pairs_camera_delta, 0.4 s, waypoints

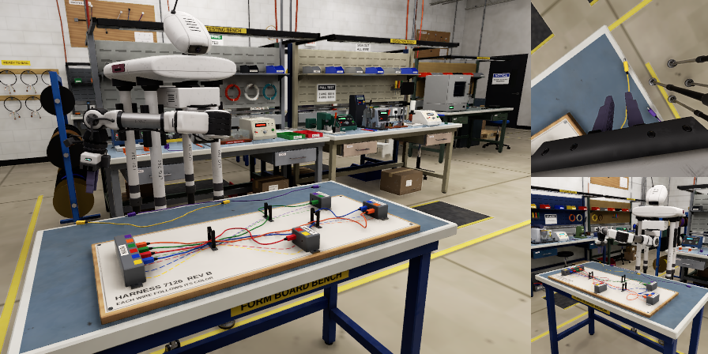R -558 35 1118, -20 96 22, -15 -25 96, 21. Base. Camera 437, -1 -97 -25

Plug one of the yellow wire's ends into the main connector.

position x=-53 y=+53 z=+33 rotation rx=-1.0 ry=+1.0 rz=+3.3 | base forward=+0 left=+0 turn_left=+0.0
